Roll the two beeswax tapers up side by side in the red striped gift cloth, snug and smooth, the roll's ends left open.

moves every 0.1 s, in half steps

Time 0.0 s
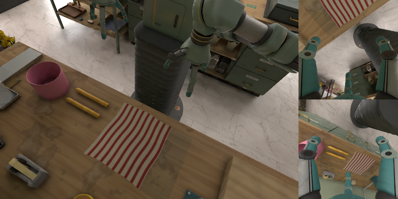C556 R465597410500600500585500448142t500418647i571541647m429541647e414562450 L544605352500600500414500552142t500582647i571459647m429459647e610567345

R501498503 L501498503
B499505502
B496517506
B493533511
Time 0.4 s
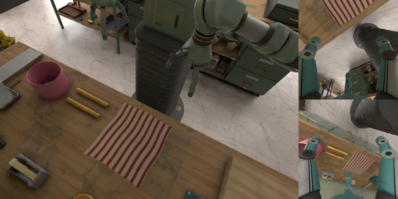C556 R467597409501600500586499449142t500418647i571541647m429541647e416562449 L546605351501600500414501551142t500582647i571459647m429459647e613567345

B490545515
B489549516
B490545515
B493534511
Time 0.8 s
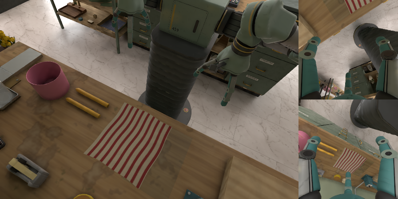C556 R493596398499600500588501453142t500418647i571541647m429541647e435562437 L574605344499600501412499547142t500582647i571459647m429459647e636568342

B497517506
hold
hold
hold
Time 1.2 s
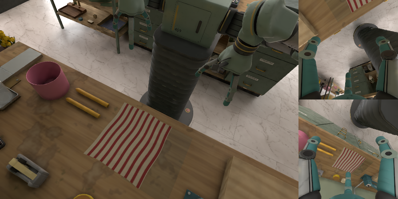C556 R490597398501600500588499453142t500418647i571541647m429541647e438563437 L572605345501600500412501547142t500582647i571459647m429459647e639567341

hold
hold
hold
hold
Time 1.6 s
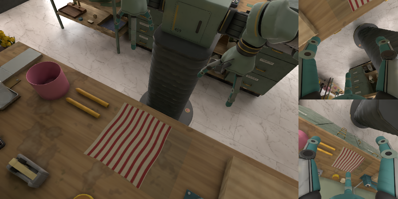C556 R494597397500600500588500453142t500418647i571541647m429541647e439562435 L575605344500600500412500547142t500582647i571459647m429459647e641567341

hold
hold
hold
hold
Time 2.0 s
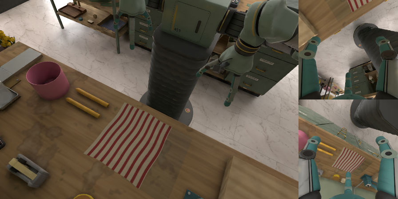C556 R492597398500600500588500453142t500418647i571541647m429541647e439562435 L574605344500600500412500547142t500582647i571459647m429459647e641567341

R500508488500488500500 L492508490
R495518474500472500500 L477522475
R486536452500452500500 L454540452
R478548438500438500500 L437552438
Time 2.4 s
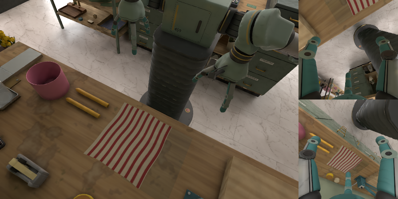C556 R492600394500600500594500466142t500418647i571541647m429541647e439564434 L571608340500600500412500547142t500582647i571459647m429459647e637569339

R475556428500430500500 L427558427
R476556426500428500500 L427562427
R478556427497426501500 L429560428
R480554428497426501500 L430560429
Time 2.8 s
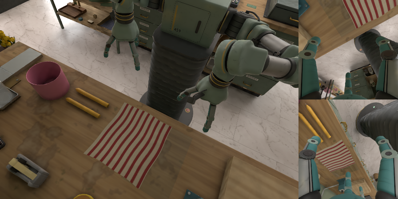C556 R487611379500600500599500514142t500418647i571541647m429541647e440567429 L556621325501600501412500547142t500582647i571459647m429459647e626574335

R480556428497426501500 L430560429
R478556427498426499500 L431560432
R476556426498426499500 L440550440
R476556426497426501500 L455538455
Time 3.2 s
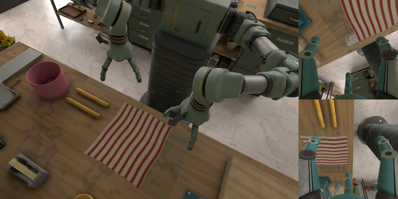C556 R482622365501600500583499556142t500418647i571541647m429541647e442571424 L544631313501600501412500547142t500582647i571459647m429459647e613579333

R478554427497426501500 L475520476
R480552431499428502500 L491506492
R483544442499440502500
R487534455499454502500
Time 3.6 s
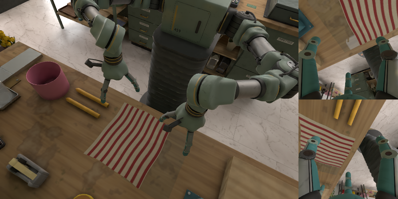C556 R479631353500600501554500584142t500418647i571541647m429541647e447574416 L542633311500600500412500547142t500582647i571459647m429459647e609580333

R494518475497472501500
R496508491
hold
L500498504
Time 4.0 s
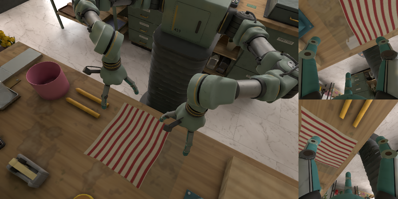C556 R478633350500600500546500589142t500418647i571541647m429541647e448575415 L542633311500600500412500547142t500582647i571459647m429459647e609580333

hold
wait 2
R502496504 L501496503
R504494505 L501494505
hold
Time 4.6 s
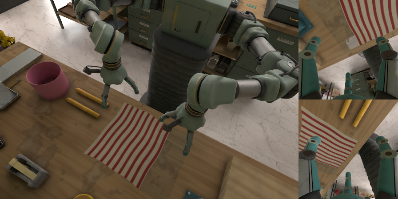C556 R478633350500600500547500589142t500418647i571541647m429541647e448575415 L542633311500600500412500547142t500582647i571459647m429459647e609580333

hold
hold
hold
R507508495 L497508501
R519522488497500501500 L493522500501500503500
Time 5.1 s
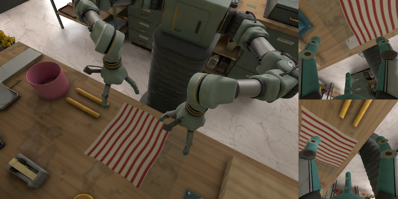C556 R479633350500600500547501588142t500418647i571541647m429541647e448575414 L542633311500600500412500547142t500582647i571459647m429459647e609580333

R536546475496502502500 L485546498503500506500
R550564462494502503500 L480564495504502509500
R561582452493502505500 L475582492506502510500e482572494
R563590451491502504500 L474590494505502512500e484578495
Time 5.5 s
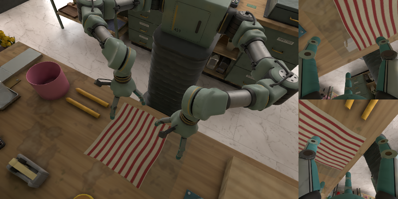C556 R486643344498600497547504588142t500418647i571541647m429541647e453582408 L539643310496600503412495547142t500582647i571459647m429459647e608588332

R554596460493502505500 L477594496504502509500e484578500
R539596472494502503500 L482594499502502508500
R524590486 L490588501
R511580497 L496582502
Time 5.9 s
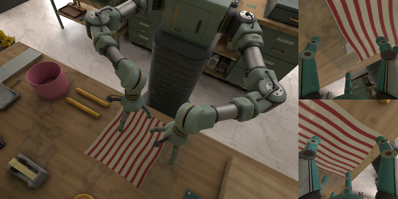C556 R494662337496600493548508587142t500418647i571541647m429541647e459593401 L535662309491599505413489548142t500582647i571459647m429459647e606601332

R503562502 L499562502
R500542504 L500542504
R500522504 L500520504
hold
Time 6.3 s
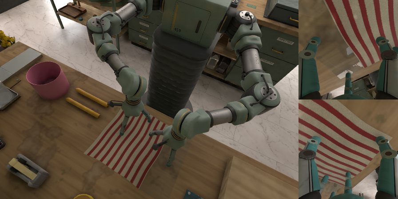C556 R494670337496600493548508587142t500418647i571541647m429541647e460599401 L535669309491599505413490548142t500582647i571459647m429459647e606606332

hold
hold
R499496502
hold
R499498502 L501500503
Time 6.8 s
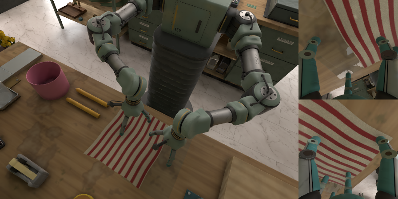C556 R494670337496600493548508587142t500418647i571541647m429541647e460600401 L535669309491599505413489548142t500582647i571459647m429459647e606606332

R501504503 L501504503
R501508503 L501508503
R501512503 L499510502
R501510503 L499512502
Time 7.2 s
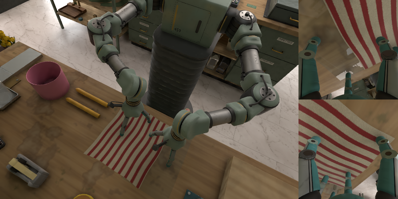C556 R494672337496600493548508587142t500418647i571541647m429541647e460601401 L535671309491599505413489548142t500582647i571459647m429459647e606607332

R500512504 L501512503
R500512504 L501512503
R501496503 L501496503
R501496503
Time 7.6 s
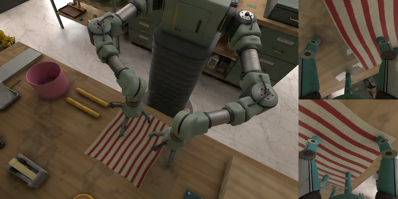C556 R494672338496600493548508587142t500418647i571541647m429541647e460601401 L535672309491599505413490548142t500582647i571459647m429459646e606608332

hold
hold
hold
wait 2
R500500504 L501498503
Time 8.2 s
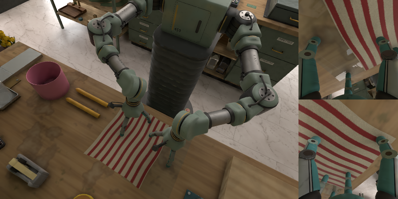C556 R494672337496600493548508587142t500418647i571541647m429541647e460601401 L535672309491599505413490548142t500582647i571459647m428459646e606608332

R502502508 L501500503
R505504512 Lm501500500
R510504522
R515504530500498500500 Lm501500501
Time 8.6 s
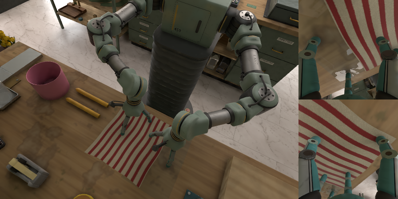C556 R495672339496600493548508587142t500418647i571540647m429540646e459601401 L535672309491599505413490548142t500582647i571459646m429459646e606608332

R518504536 Lm501500501
R520504537
R521504540m501501500
R521504540500498500500
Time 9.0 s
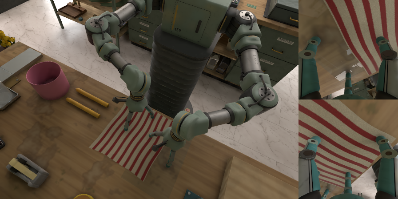C556 R499672345496600493547508588142t500418647i571540647m429540646e457601403 L535672309491599505413490548142t500582647i571459646m429459647e606608332

R519504539i499501500 Lm502500500
R518502536
R512498530i499502500 L501496503
R509490524 L501488503
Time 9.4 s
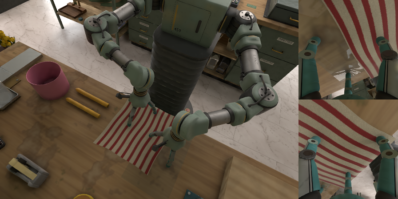C556 R501672350496600493547508588142t500418647i571541646m429541646e455601404 L535672309491599505413490548142t500582647i571459646m429459646e606608332

R501472514 L501470503
R497454510 L501454503m500500501
R496448507i500499500 L501450503m499500500
R496458507 L500458504
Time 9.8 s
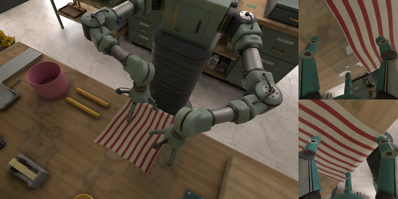C556 R501666352496600493547508588142t500418647i571542646m429541646e454597405 L535666309491599505413489548142t500582647i571459646m429459647e607604332

R497474505 L500474504
hold
hold
hold
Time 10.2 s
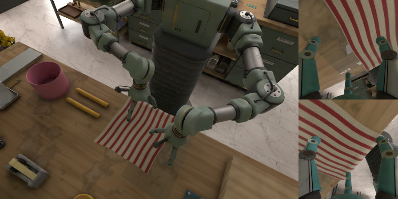C556 R501663352496600493547508588142t500418647i571541646m429541646e454595406 L535664309491599505413489548142t500582647i571459646m429459647e607603332

hold
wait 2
R498498503
hold
hold
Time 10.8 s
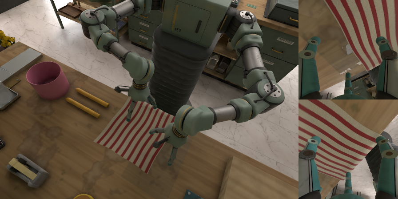C556 R500663352496600493547508588142t500418647i571541646m429541646e453595406 L535664309491599505413489548142t500582647i571459646m429459647e607603332

R484498507 L506496506497496501500
R466496510 L514494513494490503500
R436496518503500499500 L525490524488482509500
R411494525 L534484534483476513500
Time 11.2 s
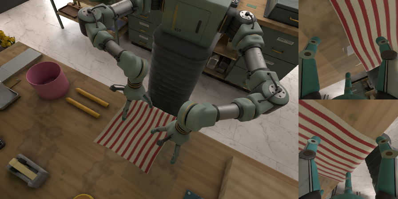C556 R493663354497600494547507588142t500418647i571541646m429541646e450595409 L537663311488599499410489543142t500582647i571459646m429459647e611603332

R391494529504500498500 L542482539478472515500
R382492531 L544482540478470515500
R381492530504500498500 L543482541478470515500
R380492531 L543482541478468515500
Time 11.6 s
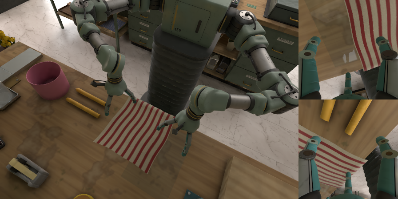C556 R473662359498600496547505588142t500418647i571541646m429541646e440594421 L545660317480596483405485528142t500582647i571459646m429459647e625605333

R381494530505500499500 L545484542477468516500
R382494531 L546484541477468516500
R385494530504502498500 L544484540478470515500
R391492529504502498500 L541484538480472514500
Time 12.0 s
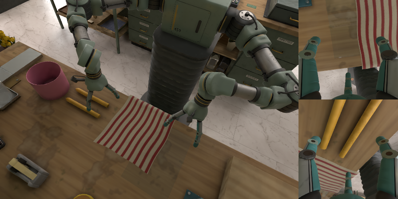C556 R452662364500600498547502588142t500418647i571541646m429541646e434592431 L552657324476591465403479512142t500582647i571459646m429459647e635606335

R412494523 L533488531484476511500
R437494516 L524490523488482509500
R469496510
R485496505
